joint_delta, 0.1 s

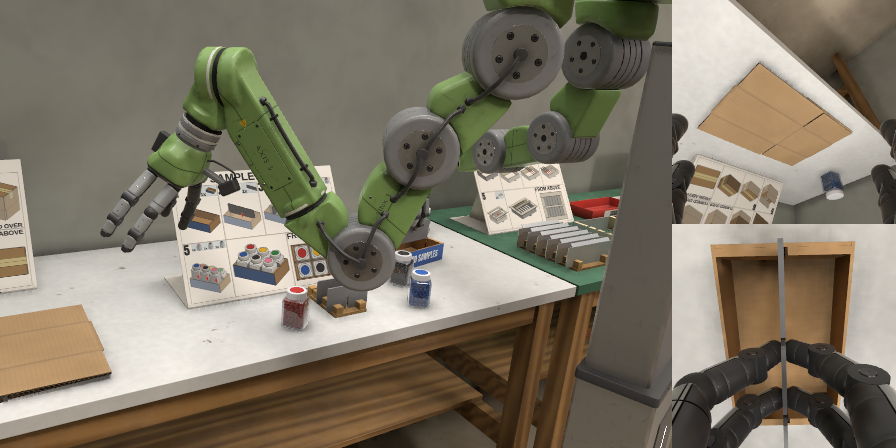R joints 22 22 36 36 142 115 -52, 576 -393 98, 0 0 -100, -99 14 0, 0, tips 18 -6 146, 18 6 147, -18 6 146, -18 -6 146. L joints 37 38 -28 135 107 165 2, 477 485 302, 39 25 -89, -41 91 8, 126, tips 18 74 147, 18 -74 147, -18 -74 147, -18 74 147. Torso joints 847. Base. Camera -274 974 594, 60 -74 -30, -76 -64 7

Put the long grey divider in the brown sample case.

R499498492504504486514500t500522487i500468479m500471482r500529482 L500501499500499501499500 B500500500
